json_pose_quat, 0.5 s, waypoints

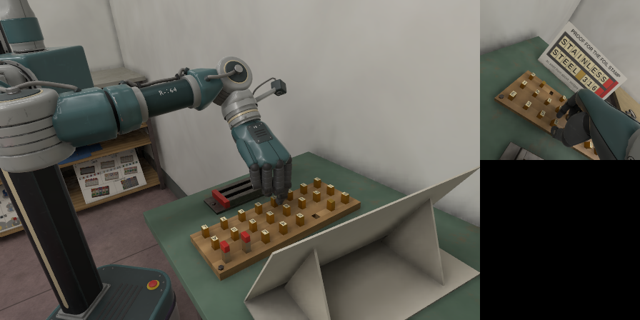R 658 -174 40, 0 0 -100, 70 -72 1, 8, tips 15 30 125, 15 63 126, 7 44 74, -10 40 66, -21 39 60. Camera 738 -672 353, -24 87 -43, 97 23 -9
{"arm": {"position": [0.658, -0.174, 0.040], "rotation": [0.003, 0.926, 0.376, 0.001], "gripper": 0.008, "thumb": [0.015, 0.030, 0.125], "index": [0.015, 0.063, 0.126], "middle": [0.007, 0.044, 0.074], "ring": [-0.010, 0.040, 0.066], "little": [-0.021, 0.039, 0.060]}}

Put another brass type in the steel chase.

{"arm": {"position": [0.658, -0.174, 0.036], "rotation": [0.003, 0.927, 0.376, 0.002], "gripper": 0.000, "thumb": [0.015, 0.036, 0.125], "index": [0.016, 0.057, 0.126], "middle": [0.006, 0.043, 0.073]}}
